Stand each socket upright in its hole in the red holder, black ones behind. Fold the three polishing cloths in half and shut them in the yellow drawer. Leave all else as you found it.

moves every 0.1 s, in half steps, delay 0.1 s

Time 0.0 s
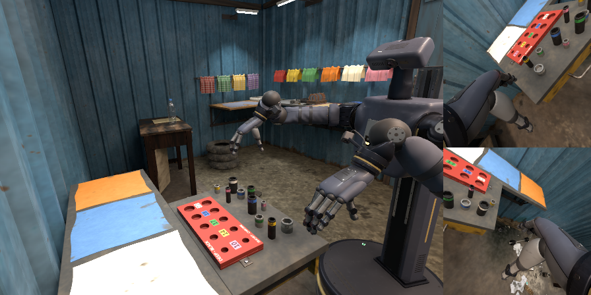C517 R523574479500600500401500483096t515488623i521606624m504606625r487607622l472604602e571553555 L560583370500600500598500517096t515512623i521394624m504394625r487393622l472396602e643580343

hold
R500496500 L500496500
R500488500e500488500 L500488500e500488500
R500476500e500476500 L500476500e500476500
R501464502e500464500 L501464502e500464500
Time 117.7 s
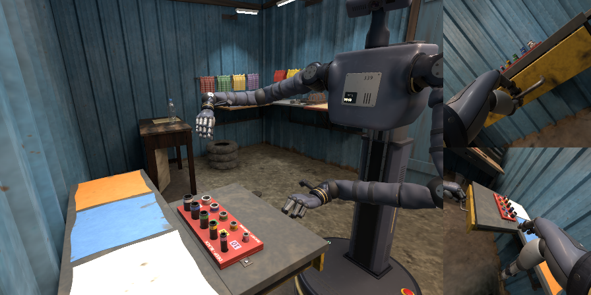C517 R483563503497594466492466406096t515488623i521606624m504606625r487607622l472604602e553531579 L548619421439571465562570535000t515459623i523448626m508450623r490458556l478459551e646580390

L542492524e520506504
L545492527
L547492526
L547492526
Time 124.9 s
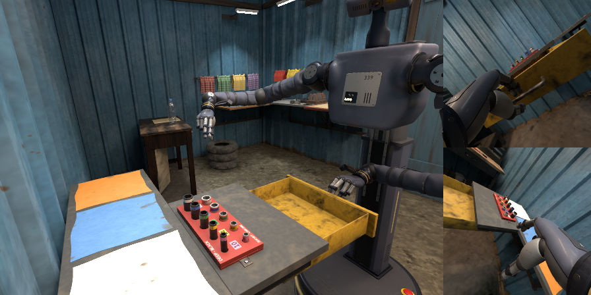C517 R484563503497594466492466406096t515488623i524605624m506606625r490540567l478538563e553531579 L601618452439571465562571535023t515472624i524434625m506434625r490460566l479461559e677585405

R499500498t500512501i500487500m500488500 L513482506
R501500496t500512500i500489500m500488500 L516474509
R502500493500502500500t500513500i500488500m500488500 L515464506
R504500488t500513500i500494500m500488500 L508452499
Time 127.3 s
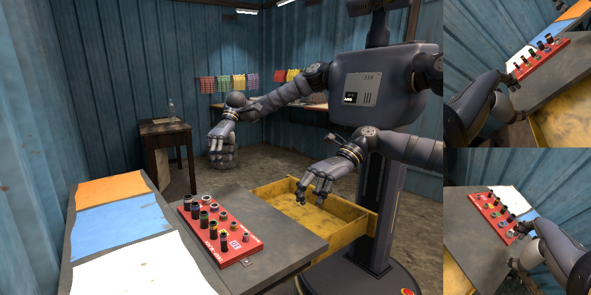C517 R500568436499599488439490421049t515514624i524579625m506579625r490540566l478539559e534545536 L554581390470595490587532537050t515486624i524421625m506420625r490460566l479461559e655552355

R519504418507520496500 L429466433513504477500
R519504420507520496500 L430466435511502477500
R519504426505518496500 L436468441510502480500
R515504438505514496500 L445474451509502482500
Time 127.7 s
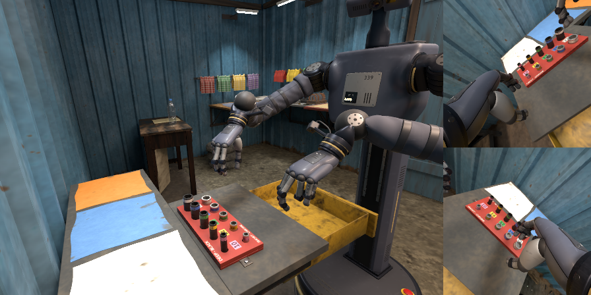C517 R504569419502600493428496430049t515514624i524579625m506579625r490540566l478539559e533546515 L540574375487599499592512537050t515486624i524421625m506420625r490460566l479461559e642543352

R513502456504510499500 L460480463506502487500
R508500472502508499500 L473488477504502492500
R506500485 L488494489
L497496497
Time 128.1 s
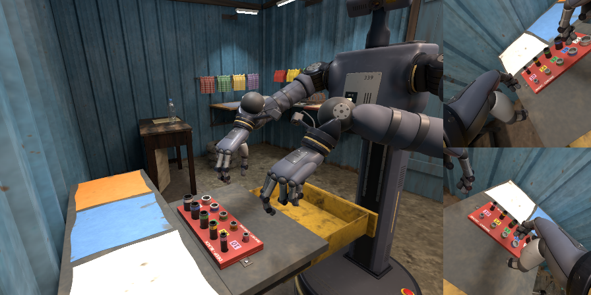C517 R507569408503600496423500437049t515514624i524579625m506579625r490540566l478539559e535545503 L531570367498600505593501535050t515486624i524421625m506420625r490460566l479461559e632538353

L500498500
R500500500
hold
hold
hold
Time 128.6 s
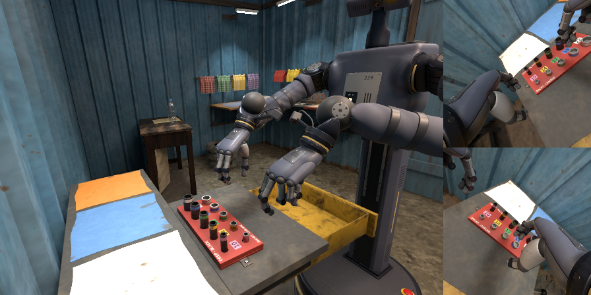C517 R507569408503600496422500437049t515514624i524579625m506579625r490540566l478539559e535545502 L530569367498600505593501535050t515486624i524421625m506420625r490460566l479461559e631538353

L500502500
hold
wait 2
B503500500
B512500500
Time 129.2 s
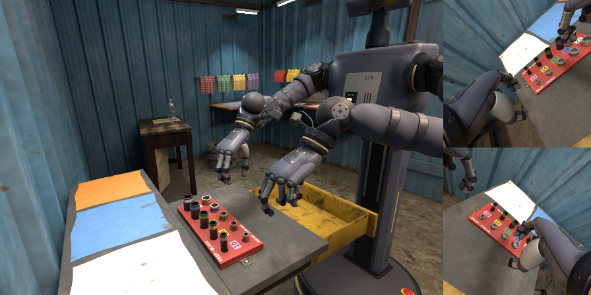C517 R507569408503600496422500437049t515514624i524579625m506579625r490540566l478539559e535545502 L530570366498600505593501536050t515486624i524421625m506420625r490460566l479461559e631538353

B525500500
B538500500
B548500500
B556500501
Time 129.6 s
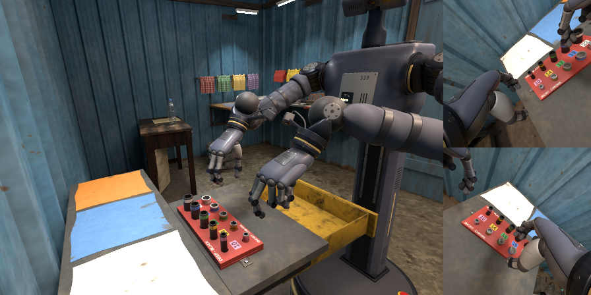C517 R499569403503600496422499437049t515514624i524579625m506579625r490540566l478539559e527545497 L523569362497600504593501536050t515486624i524421625m506420625r490460566l479461559e623538348

B561500501
B563500500
B562500500
B558500501
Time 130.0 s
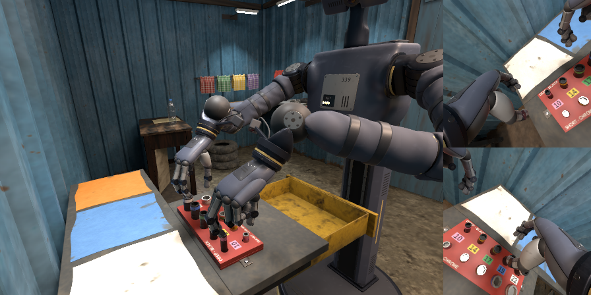C517 R477569390503600496422500437049t515514624i524579625m506579625r490540566l478539559e505545484 L501570349497600505593501536050t515486624i524421625m506420625r490460566l479461559e601538336

B551500501
B541500500
R505496503500500500500 B530500500
B516500500
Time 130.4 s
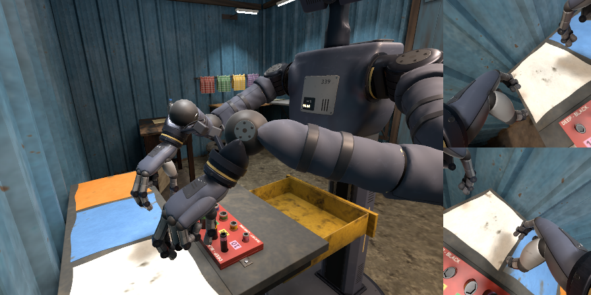C517 R457570379503600496422500437049t515514624i524579625m506579625r490540566l478539559e486545473 L481570338498600505593500536050t515486624i524421625m506420625r490460566l479461559e582538325

hold
hold
hold
hold
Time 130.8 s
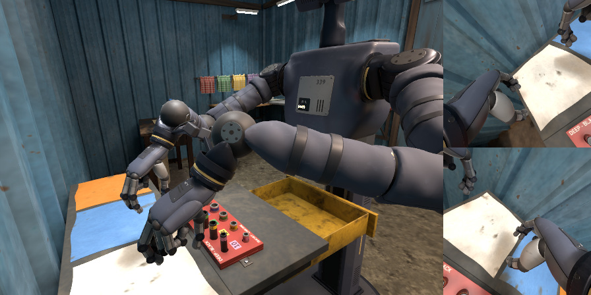C517 R455569377503600496422500437049t515514624i524579625m506579625r490540566l478539559e482545471 L478570336498600505593501536050t515486624i524421625m506420625r490460566l479461559e579538323

hold
hold
hold
hold
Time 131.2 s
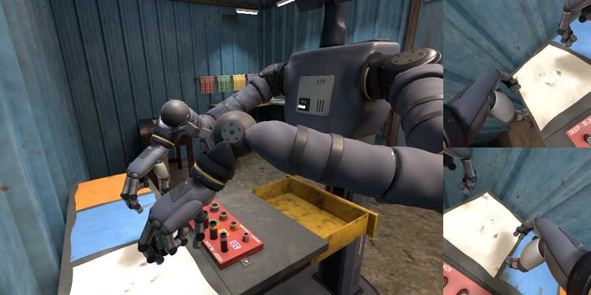C517 R454570377503600496422500437049t515514624i524579625m506579625r490540566l478539559e482545471 L478570336498600505593501536050t515486624i524421625m506420625r490460566l479461559e579538323

hold
hold
R495506497 L495506497
R488514496 L490514495
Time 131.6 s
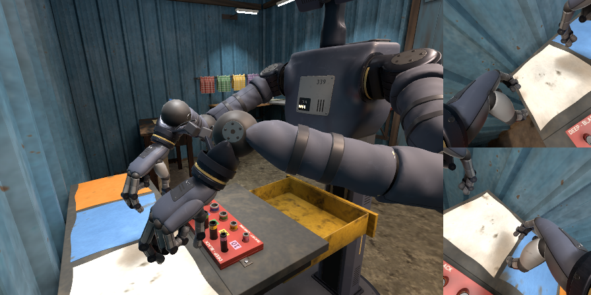C517 R455570377503600496422500437049t515514624i524579625m506579625r490540566l478539559e483545471 L478570336498600505593501536050t515486624i524421625m506420625r490460566l479461559e579538323

R478530491 L478530491
R468542486 L468542486
R460552482 L460552482
R456558481 L455558479500500500500
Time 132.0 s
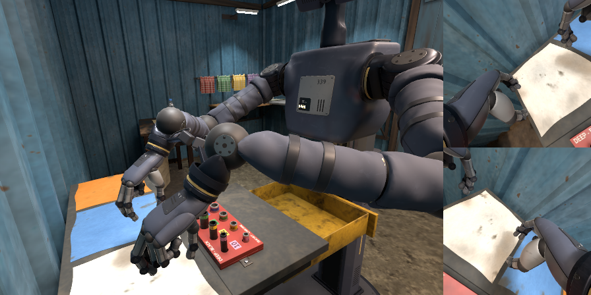C517 R450575375503600496423500437049t515514624i524579625m506579625r490540566l478539559e483546469 L474575334498600505593500536050t515486624i524421625m506420625r490460566l479461559e576540325

R458558481 L458558481
R463554483 L463552483500500500500
R473546488 L473546488
R483540493 L482540491
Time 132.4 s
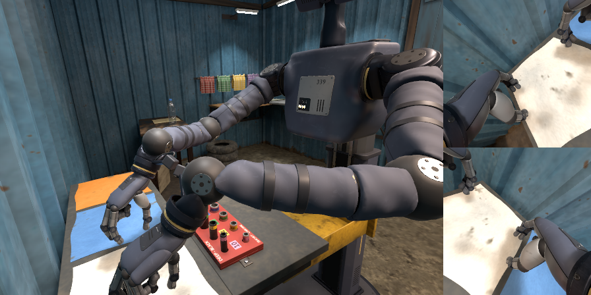C517 R441587371504600496423501437049t515514624i524579625m506579625r490540566l478539559e486547464 L465587330499600505593499535050t515486624i524421625m506420625r490460566l479461559e569543330

R493536498 L494536496
R499532498 L500530500
R500524500 L500524500
R500514500 L500514500
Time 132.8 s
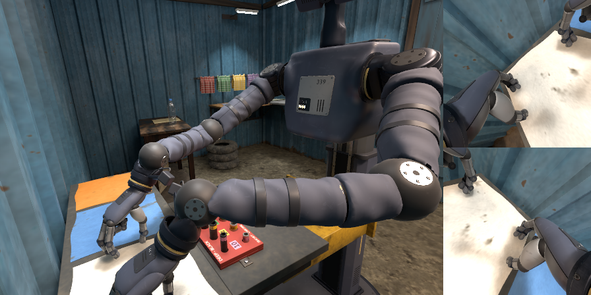C517 R439595370504600496423500437049t515514624i524579625m506579625r490540566l478539559e488548462 L463595329498600505593500536050t515486624i524421625m506420625r490460566l479461559e567545333

R500508500 L500508500
R500506500 L500506500
R501504502500502500500 L500504500
hold
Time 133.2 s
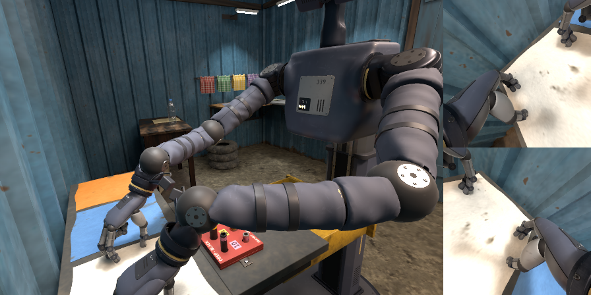C517 R439597370503600496423500437049t515514624i524579625m506579625r490540566l478539559e488549462 L463598329498600505593500536050t515486624i524421625m506421625r490460566l479461559e567546334

hold
Rm501500500
Rt500501500 Lt500499500
Rt500508500i500497500m500497500r500500499 Lt500491500i500504500m500503500r500500499
Rt501515498i500493499m500493499r500500497l501500497 Lt501483498i500508499m500507499r500500497l500499498
Rt501521496i499490499m499490498 Lt501478496i499511498m500510498l501500497
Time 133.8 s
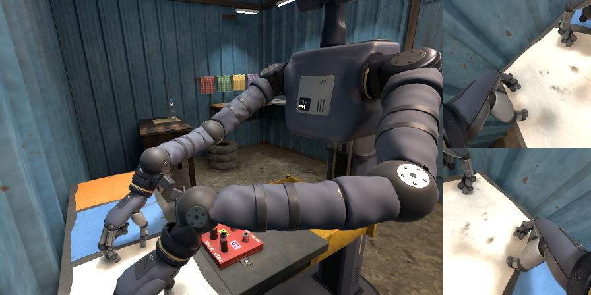C517 R439598370503600496422500437048t515516624i524578625m507580625r490540566l478539559e488549462 L463598329498600505593500536049t515485624i524422626m506421625r490460566l479461559e567546334

Rt501520495i499489498m499488497r500500497 L500504500t501482496i499509498m500511498r500500497l501500497
R500502500t499491502i500503501m500500501r500500502l500500502 Lt500493498i500505499m500507499r500500497l501499497
Rm500504502r500500502l500500502 Lt500502501i500502500m500504500r500500497l500500498
Ri501508501 Lt499506502i501500501m500502501r500500497l500500498
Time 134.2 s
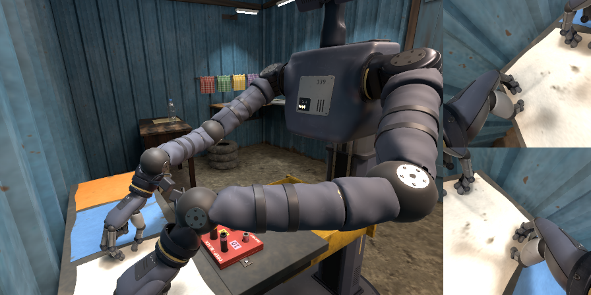C517 R439598370503600496422500437019t516535621i523568624m506570623r490540563l479539557e488549462 L462598329498600505593500536018t516464621i523433624m507430623r490460562l479461556e567546334

Rt500491501i501506501m500505502r500500501l500500501 Lt499506502m500500501r500500497l500500498
Rt500493500i500501500m500504501r500500501 Lt499505502r499499499l500499499
Rt500493500m501505501 Ll500499500
R500500500 L500500500m500501501r500499502l500500501
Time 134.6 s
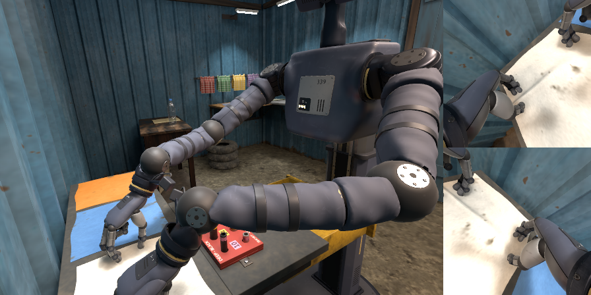C517 R439598370503600496422500437040t515520624i524577626m506573625r490540566l479539559e488549462 L463598329498600505593500536023t515470623i524433624m507431624r490460559l479460553e567546334

Ri500499500m501505502 Ll500500502
Lt500501500r500500502
Rt500502500m500504501
Rt500503500
R499504498t500506500i500495500m500496500 Lt501492498i499504499m499505498
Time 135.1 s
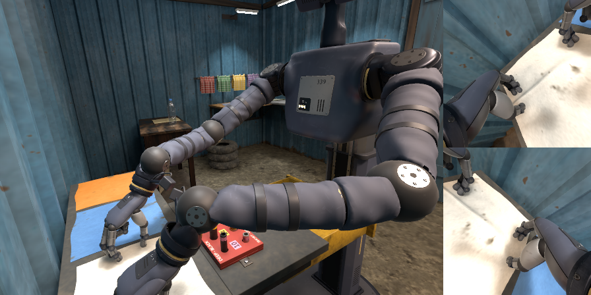C517 R439597370503600496422500438045t515515624i524575625m507575625r490540566l478539559e488549462 L463598329498600505593500536024t515471624i524433625m507431625r490459561l478460555e567546334

Rt500505500 L500504500t502481494i499510498m499510496
R500504500t500505500i500495500m500495500 Lt500501501i500500501m500503500r500501505l501501504
Rt500504500i500495500m500495500 Lt499504503i501500502m500501502
Rt500504500i500495500m500495500 Lt499507504i501499502m500500503
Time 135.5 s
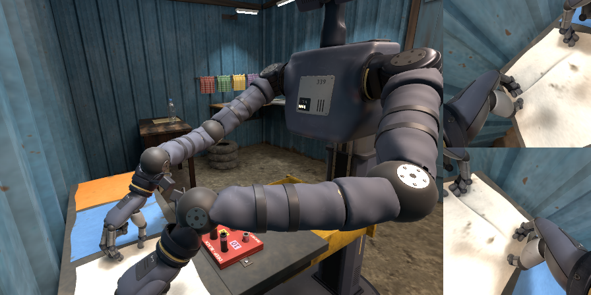C517 R439597370503600496422500437036t515521624i524571625m507573625r490540566l478539559e488549462 L463598329498600505593500536006t516460621i523439624m506438623r490459562l478460556e567546334

Rt500504500i500495500m500495500 Lt499501502i500502501m500502502
R500506500t500504500i500495500m500494500 Lt500497500i500505500m500504500
Rt500504500i500495500m500499500 L500506500t500495500i500505500m500505500
Rt500504500i500495500 L500506500i500505500m500505500
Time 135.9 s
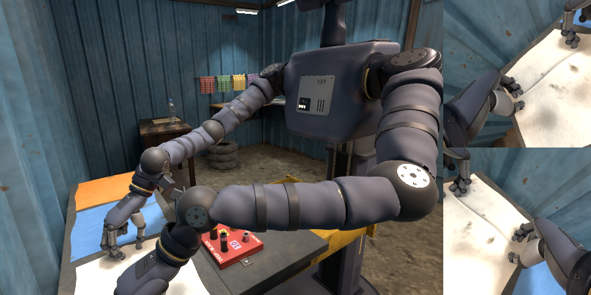C517 R439597370503600495422499437027t515525624i524565625m507571626r490540566l478539559e488549461 L463598329498600505593500536012t515465625i524439626m506439625r490460566l479461559e567546334

Rt500504500i500495500 Lt500495500i500505500m500501500
Rt500504500i500495500 Lt500495500i500506500
Rt500504500i500494500 Lt499495500i500506500m500499500
Rt500505500i500494500 Lt500493499i500507499
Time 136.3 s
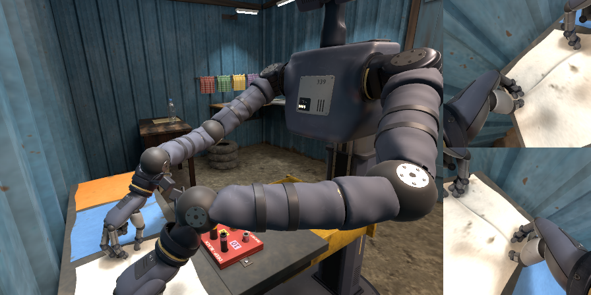C517 R439597370503600495422499437020t515529625i524559626m507571626r490540566l478539559e488549461 L462597329498600505593500536004t515461625i524444626m506440625r490460566l479461559e567546334

Rt499505500i500494500 Lt500493499i499504499
Rt499505500i500494500 Lt500492498i498508498m500503499
Rt500506500i500494499 Lt502479491i496514495m500509496r500499498l500500498
Rt500506499i500494498 Lt504468483i494520491m499515492r500500497
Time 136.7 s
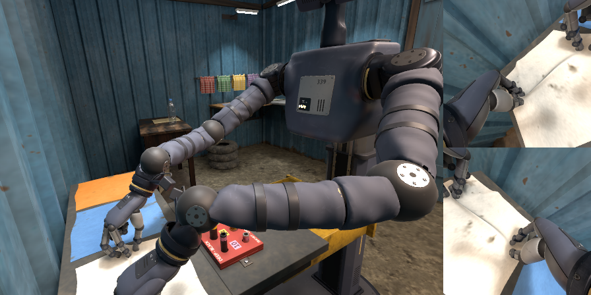C517 R439597370503600496422499437013t515534625i524552626m507572626r490540566l478539559e488549461 L463597329498600505593500536001t515459625i525445627m506440625r490460566l479461559e567546334

Rt500507500 Lt505465480i493522490m499515492l501500497
Rt500506498m500498499 Lt505467481r500500497
Rt502517493i497494497m499491497r500500498l500500499 Lm499513494r500500497l501499497
Rt503530485i495487494m499484494r500500497l501500497 Lr500500497
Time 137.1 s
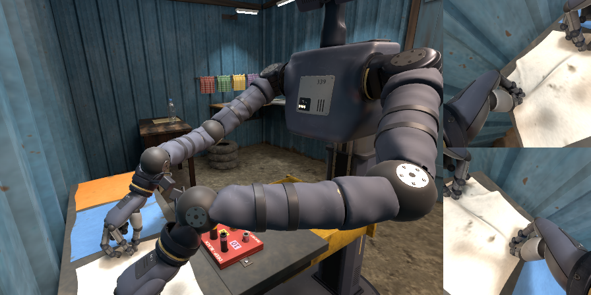C517 R439597370503600496422500437006t515537625i524547624m507571626r490540566l478539559e488549461 L462598329498600505593500536000t514455624i525448626m506444623r490460563l479461556e567546334

Rt504534482i494485492m499483493 Lr500500497l500500498
Rt506527486m500489496r500500497 Lr500500497l500500498
Rt503488505i502503501m500505504r500500502l500500502 Ll500500498
Rt503491506i502504502m500501504r500500503l500500503 Lr500499498l500499498
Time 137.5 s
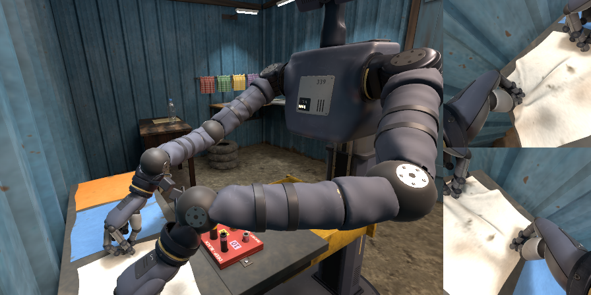C517 R439598370503600496422500437000t512552619i522543623m506560622r490540563l479539557e489549461 L462598329498600505593500535000t514455624i525448626m505445623r490460559l479460554e567546334

Rt503493505m500500503
Rt503498503m500498502 Lt506468482r500499499l500499499
Rt503500501m500497501 Lr499499499l500499499
Rm500496501
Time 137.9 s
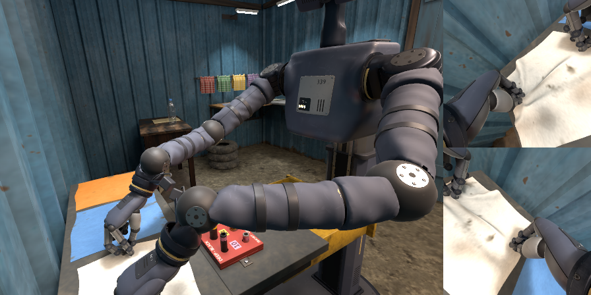C517 R439598370503600496422500437000t512547624i524547625m506560625r490540566l479539559e488549461 L462598329498600505593500536000t514455624i525448626m505445623r490459557l479459552e567546334

R500502500m500495500 Lr499499499
R501496502m500495500 Lr500499499
R501494502m500493500
R500492500m500493499 Lr500499499
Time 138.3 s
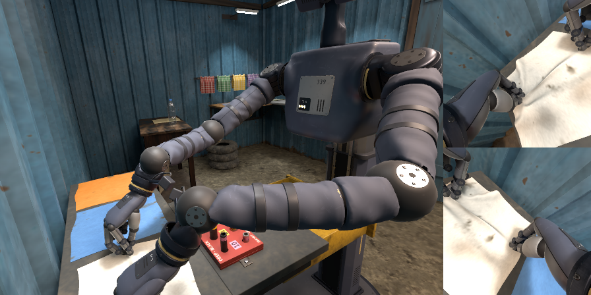C517 R439597370503600496422500437000t512547624i524547625m506557626r490540566l479539559e488549462 L462598329498600505593500536000t514455624i525448626m505445623r490458556l478458551e567546334

R499492498t503488501i500510501m500502499
Rt503480500i500519501m500513500
Rt503474500i500525501m500523500 Lr500499500
Rt501476500i501523501m500518499
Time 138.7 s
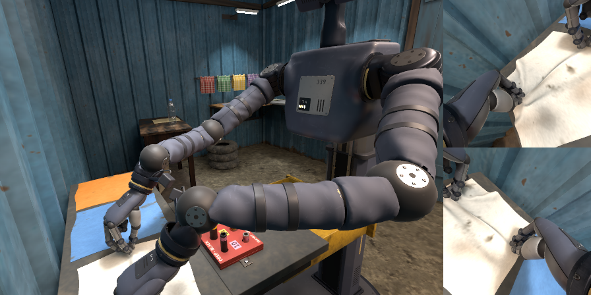C517 R439596370503600496422500437003t514538625i524554625m506559626r490540566l479539559e488549462 L462598329498600505593500536000t514455624i525448626m505445623r490457556l478458551e567546334

Ri500516500m500512498
hold
hold
hold
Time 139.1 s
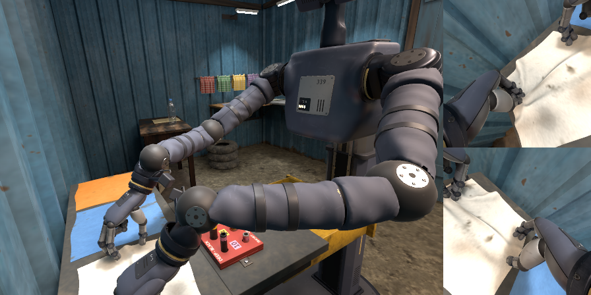C517 R439596370503600496422500437048t515515625i524578626m506578625r490540566l479539559e488549462 L462598329498600505593500536000t514455624i525448626m505445623r490457556l478458551e567546334

hold
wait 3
R502502499501500502500
R504502499
R506502498501500504500
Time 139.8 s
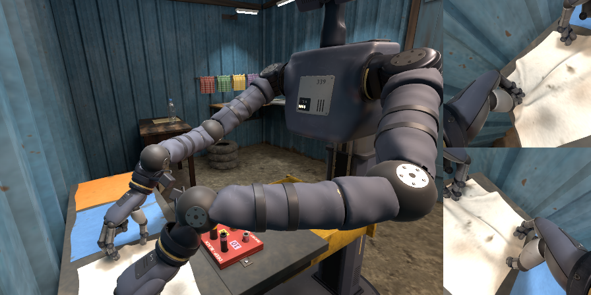C517 R439596370503600496422499437050t515514625i524579626m506579625r490540566l479539559e488549462 L462598329498600505593500536000t514455624i525448626m505445623r490457556l478458551e567546334

R506502498501500504500
R506502498503500503500
R504504499504500505500
R504504499
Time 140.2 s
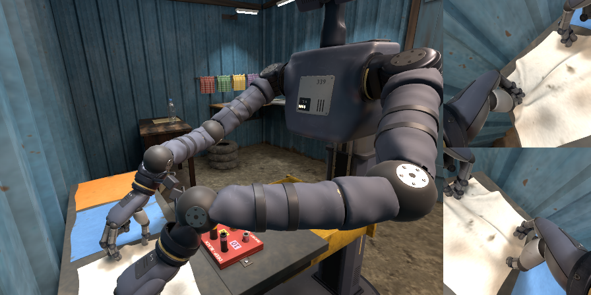C517 R440596370500600498422498437050t515514625i524579626m506579625r490540566l479539559e488550462 L462598329498600505593500536000t514455624i525448626m505445623r490457556l478458551e567546334

R504506499501500502500
R502506499
R502508499
R500508500
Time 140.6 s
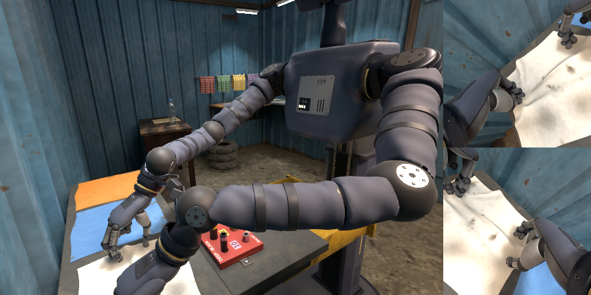C517 R441597370498600498422497437050t515514625i524579626m506579625r490540566l479539559e489550462 L462598329498600505593500536000t514455624i525448626m505445623r490457556l478458551e567546334

R500508500
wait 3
Rt500500499
Rt500506500i500495500m500495500
hold
Rt500505500i500494500m500495500
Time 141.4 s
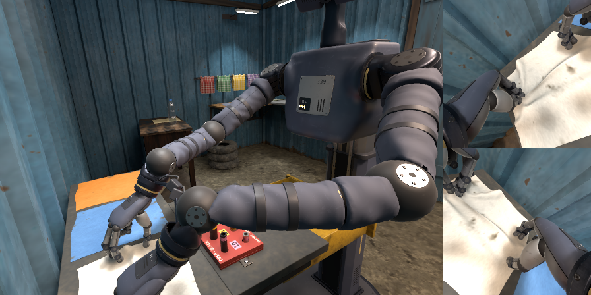C517 R441597370498600498422498437049t515514624i524578626m506578625r490540566l479539559e489550462 L462598329498600505593500536000t513455624i525448626m505445623r490457556l478458551e567546334

Rt500505500i500494500m500495500
Rt501506500i500494500m500495500
Rt501501500i500494500m500495500
Ri500494500m500495500
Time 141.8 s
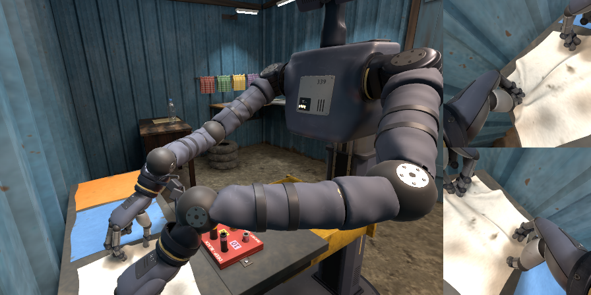C517 R441597370499600498422498437040t514515625i524570626m506571625r490540566l479539559e489550462 L463598329498600505593500536000t513455624i525448626m505445623r490457556l478458551e567546334

Ri500494500m500495500
Ri500494500m500495500
Rt500501500i500493500m500495500
Ri500493500m500495500
